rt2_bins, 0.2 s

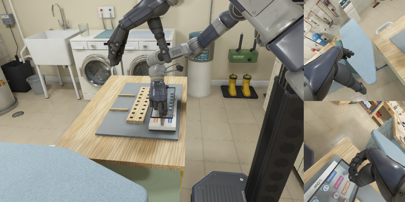R 413 46 113, 0 -1 -100, -17 99 -1, 19, tips 13 27 124, 24 61 125, 6 63 125, -10 43 56, -22 42 51. L 419 362 471, 0 0 -100, -100 0 0, 96, tips 15 12 123, 21 -106 124, 4 -106 125, -13 -107 122, -28 -104 102. Base. Camera 322 816 627, 15 -85 -50, -99 -15 -5

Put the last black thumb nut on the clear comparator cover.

0 128 128 128 129 128 48 242 128 128 128 128 128 128 128 128 128 128 128 128 128 128 128 128 128 128 128 128 128 0 128 128 128 128 128 128 128 128 128 128 128 128 128 128 128 128 128 128
